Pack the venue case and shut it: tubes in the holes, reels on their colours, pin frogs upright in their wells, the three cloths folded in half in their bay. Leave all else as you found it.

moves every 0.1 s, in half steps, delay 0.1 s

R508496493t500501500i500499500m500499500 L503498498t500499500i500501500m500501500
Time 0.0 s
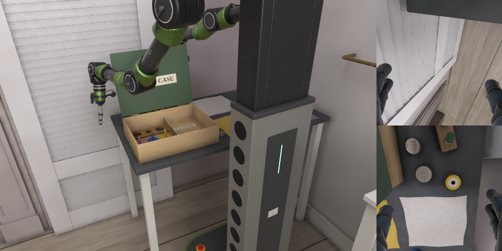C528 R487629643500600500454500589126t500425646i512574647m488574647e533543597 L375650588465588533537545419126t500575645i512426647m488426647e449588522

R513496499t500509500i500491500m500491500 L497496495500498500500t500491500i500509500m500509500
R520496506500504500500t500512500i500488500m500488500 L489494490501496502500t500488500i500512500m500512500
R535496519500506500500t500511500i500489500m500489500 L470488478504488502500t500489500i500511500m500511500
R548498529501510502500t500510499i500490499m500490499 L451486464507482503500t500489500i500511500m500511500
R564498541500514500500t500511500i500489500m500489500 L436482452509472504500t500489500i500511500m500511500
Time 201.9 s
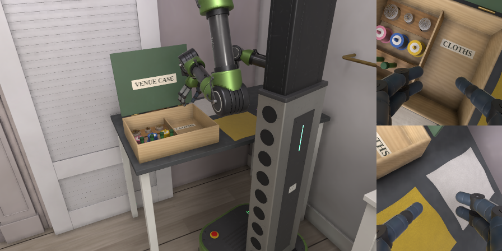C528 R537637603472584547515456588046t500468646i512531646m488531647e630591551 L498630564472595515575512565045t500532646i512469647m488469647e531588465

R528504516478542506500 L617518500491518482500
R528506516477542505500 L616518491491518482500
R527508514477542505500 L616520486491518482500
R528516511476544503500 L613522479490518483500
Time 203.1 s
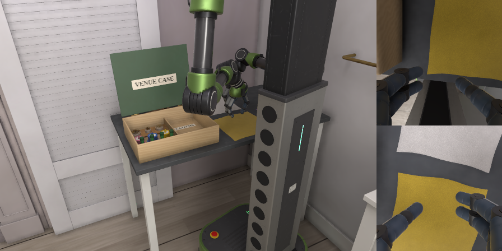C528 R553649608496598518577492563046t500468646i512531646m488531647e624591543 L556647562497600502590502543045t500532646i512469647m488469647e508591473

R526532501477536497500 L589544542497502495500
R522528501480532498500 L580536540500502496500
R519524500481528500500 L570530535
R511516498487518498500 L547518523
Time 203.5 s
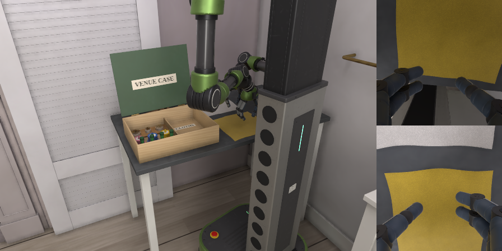C528 R557655608500600504589498547046t500468646i512531646m488531647e621591542 L571655569499600500591501541045t500532646i512469647m488469647e511594486

R506508499
hold
hold
hold
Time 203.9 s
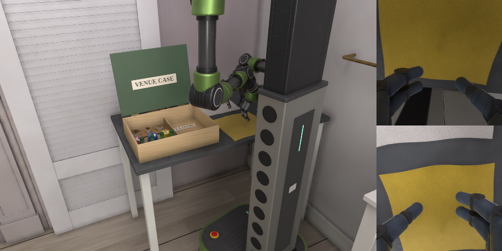C528 R558656608500600500591500541046t500468646i512531646m488531647e620591542 L575656572499600500591500541045t500532646i512469647m488469647e514595491

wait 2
R499500498 L499502498
hold
R498500497 L498502497
hold
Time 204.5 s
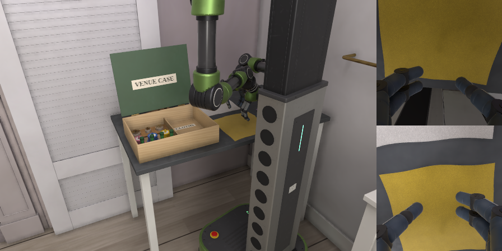C528 R558656608500600500591500541046t500468646i512531646m488531647e620591542 L575657571500600500591500541045t500532646i512469647m488469647e514595491

hold
hold
R500502500 L500502500
R500508500 L500508500
R500516500 L500516500
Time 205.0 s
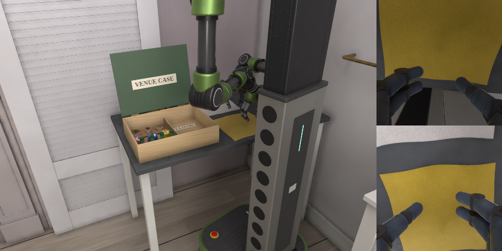C528 R558656608500600500591499542046t500468646i512531646m488531647e620591542 L575657571500600500591500541045t500532646i512469647m488469647e513595491

R501524497 L499524498
R501532497 L499532498
R501538497500502500500 L499536498
R499540498 L499540498499500498500
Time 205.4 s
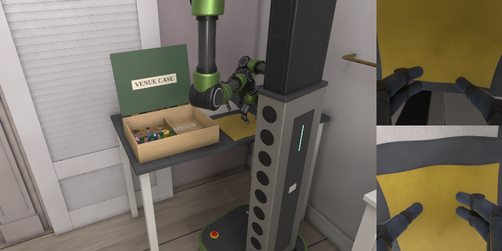C528 R558660608501600500591499541046t500468646i512531646m488531647e620592543 L575661571500600500591500541045t500532646i512469647m488469647e514595491

R500540500 L499540498
R500540500501500502500 L500538500
R500538500 L500536500
R499534498 L502532499
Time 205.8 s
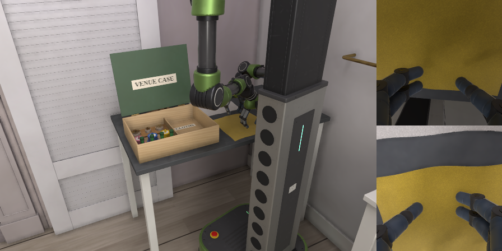C528 R558667608500600500591500541046t500468646i512531646m488531647e619592544 L574668571500600500591500541045t500532646i512469647m488469647e514595492

R501528497 L501528497
R501522497 L501522497
R501518497 L499518498
R500512500 L499512498
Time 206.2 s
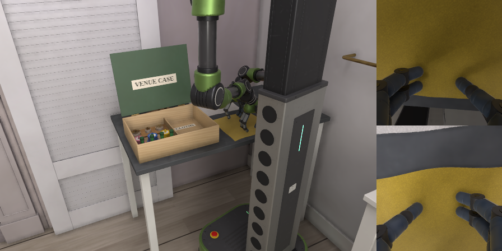C528 R558673608500600500591500541046t500468646i512531646m488531647e618592545 L575673571500600500591500541045t500532646i512469647m488469647e515595493

R500508500 L499508498
hold
hold
R500504500 L499504498
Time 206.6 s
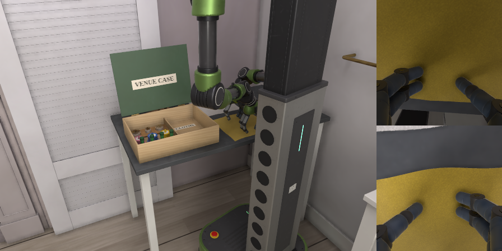C528 R558674608500600500591500541046t500468646i512531646m488531647e618592545 L575674571500600500591500541045t500532646i512469646m488469646e515595494

hold
L499506498
hold
Rm500501500 Li500499501
Lt500501500m500499501
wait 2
Rt500505500i500495500m500496500 Lt500495500i500505500m500505500
hold
Rm500496500
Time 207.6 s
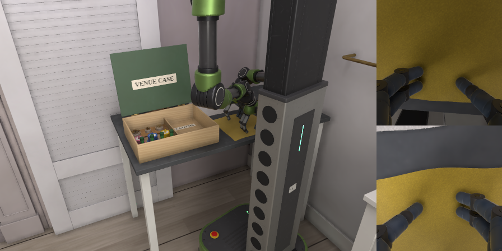C528 R558674608500600500591500541046t500468645i512531646m488531646e618592545 L575674571500600500591500541045t500532645i512470647m488470647e515595494

Rt500500499i500495500m500495500 Lt500495500i500505500m500505500
Rt500499500i500495500 Lt500495500i500505500m500505500
Rm500495500 Lt500495500i500501500m500501500
Ri500495500m500495500 Lt500495500
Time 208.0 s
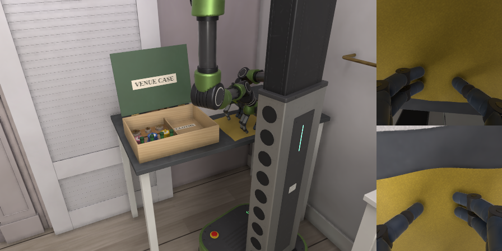C528 R558674608500600500591500541041t500469645i512527647m488528646e618592545 L574674571500600500591500541037t500526646i512471647m488471647e515595494

Ri500495500m500495500 L502506499t500495500
Ri500495500m500495500 Lt500495500i500501500m500501500
Ri500494500m500495500 Lt500494500i500501500m500501500
Rm500494500 Lt500494500i500501500m500501500
Ri500498500 Lt500493500i500501500m500501500
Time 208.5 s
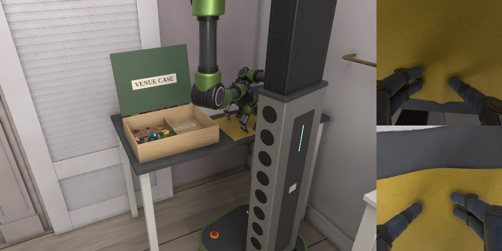C528 R558674608500600500591500541040t500468646i512524647m488526647e618592545 L575674572500600500591500541035t500521646i512469647m488469647e515595494

Rm500494500 Lt500493499
Rt500504499i500496499m500496499 Lt500497499
Rt500507498i500493498m500494498 Lt500494497i500504499m500504499
Rt500509498i500491498m500492498 Lt500491497i500507499m500507499
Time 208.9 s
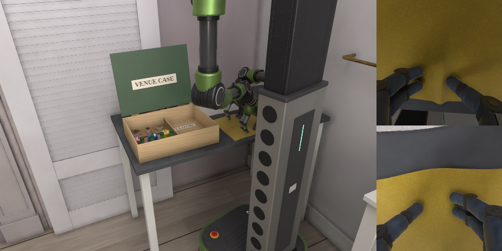C528 R558674608501600501591499541037t500470645i512522647m488525647e618592545 L575674572501600500591499541031t500518646i512469647m488470647e515595494

Rm500491498 Lt500491497i500507499m500507499
Rt500505499
R499504498t500499502i500499501m500501500 Lt500496498i500506499m500506499
Rt500501502i500498501 Lt500497499
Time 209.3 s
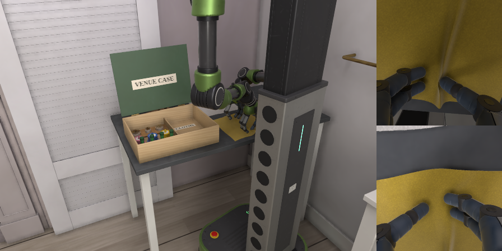C528 R558674608501600500591499541023t500478643i512515645m488521646e618592545 L574674571500600500591500541018t500509643i512473646m488473646e515595494

Rt500501502i500497501m500503501
Rt500503501i500496501
Rt500504500i500495500 Li500505500m500504500
Rt500505500i500499500 Li500506500
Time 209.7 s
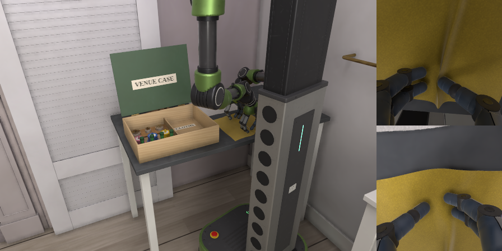C528 R558674608500600500591500541024t500478646i512515647m488524647e618592545 L574674571500600500591500541014t500506642i512474646m488476645e515595494

Rt500505500
Rt500505500 Lt500499500i500506499m500503499
Rt500503500
Rt500504498i500495498m500497499 Li500506499
Rt500507497i500492498m500494499 Lt500499500m500502500
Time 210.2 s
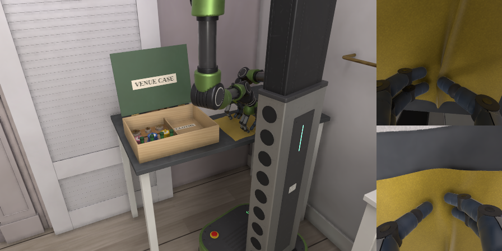C528 R558674608500600500591500541021t500482646i512515647m488524647e618592545 L574674571500600500591500541012t500506642i512474646m488479645e515595494

Rt500509496i500491497m500493498
Rt500507498 Li500507499
Lt500499500
Rm500495500
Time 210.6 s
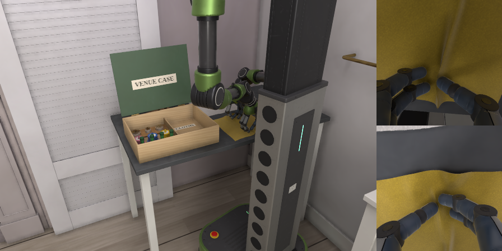C528 R558675608500600500591500541007t500490643i512507645m488521645e618592545 L574674571500600500591500541010t500505642i512474646m488481645e515595494

Rt500501500
Lt500499500m500501500
Rt500502500i500498500m500495499
Rt500508496i500493497m500489497 Lt500492496i500513497m500507498
Rt500518490i500485493m500480493 Lt500484490i500522494m500514495
Rt500521487i500482491m500478492 Lt500480487i500524492m500518493
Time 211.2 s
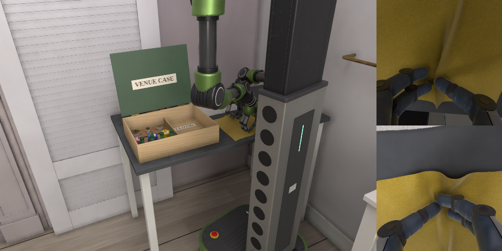C528 R558675608500600500591500541000t500494642i512505644m488515644e618592545 L574675571500600500591500541001t500500640i512480645m488484644e515595494

Rt500519489i500482491 Lt500484490i500518494m500515494
Lm500515494
Ri500483492m500488495
Ri500483492m500487494 Lt500485491i500516494m500515494
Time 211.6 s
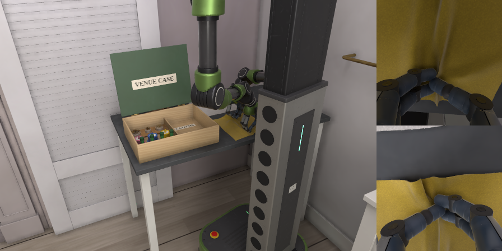C528 R558675608500600500591500541000t500500639i512502643m488508643e618592545 L575675571500600500591500541000t500496638i512488644m488488643e515595494

Rt500516491
Ri500483491 Lt500484490i500516493m500516493
Rm500486494
Rt500517490 Li500517493
Ri500482490 Lt500483489
hold
R500500500 L499498498i500517492m500517493
R500496500m500485492 L499496498
R500490500 L499488498i500518492
R501484497t500517489 L501482497
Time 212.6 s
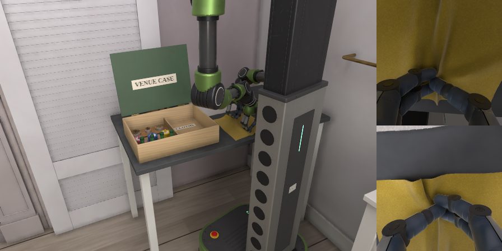C528 R558674608500600500591500541000t500500640i512501644m488508644e618592545 L574674571500600500591500541000t500495639i512488644m488488644e515595493

R501476497m500485493 L501476497m500517492
R501472497 L502472499
R500470500 L500470500
R500472500t500518489 L500472500
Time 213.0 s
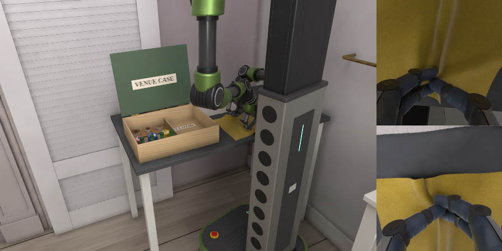C528 R558671608500600500591500541000t500500640i512501644m488508644e619592544 L574671571500600500591500541000t500495639i512488645m488488644e515595493

R500476500 L500478500
R501482497 L500482500
R499488498i500481490 L502486499
R499492498m500485492
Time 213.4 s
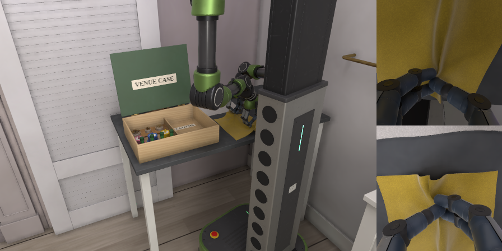C528 R558667608500600500591500541000t500500640i512501644m488508644e619592544 L574667571500600500591500541000t500495639i512488645m488488644e514595492

R500494500
L499498498
hold
hold
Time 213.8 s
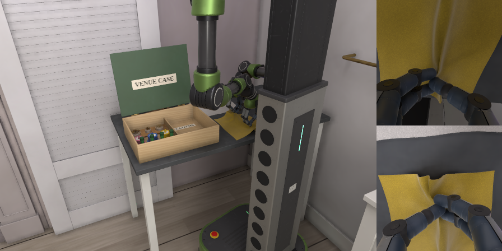C528 R558666608500600500591500541000t500500640i512501644m488508644e619592543 L575666571500600500591500541000t500495639i512488645m488488644e514595492

hold
R499494498 L501494497
R499488498 L501488497
R501476497 L502476499
R502464499 L499464498
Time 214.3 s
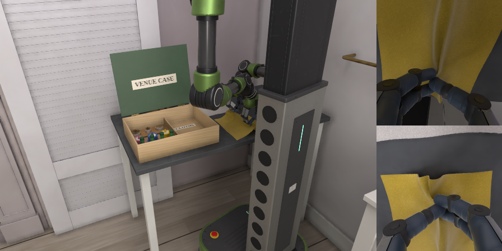C528 R558664608500600500591500541000t500500640i512501644m488508644e619592543 L574664571500600500591500541000t500495639i512488645m488488644e514595492

R502452499 L500452500
R500444500 L499444498
R501440497 L501440497
R501438497 L501440497t500483489
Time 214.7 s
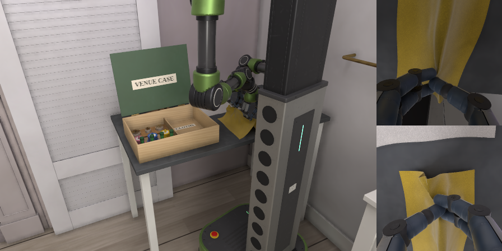C528 R558656608500600500591500541000t500500640i512501644m488508644e620591542 L574656571500600500591500541000t500495639i512488645m488488644e514595491

R501440497 L499440498
R499440498 L499440498m500518492
R495440499 L495440499t500483488i500519491
R487440498 L489442497
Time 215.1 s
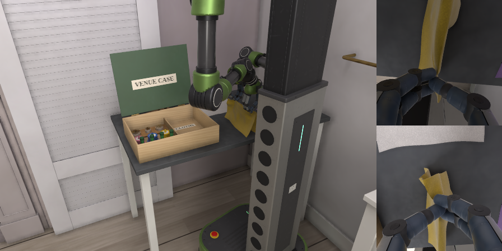C528 R558646608500600500591500541000t500500640i512501644m488508644e620591542 L574646571500600500591500541000t500495640i512487645m488488645e513595490

R478444499 L480444498
R472448496 L472446496t500482488
R465450496 L466450497
R462454495 L462454495
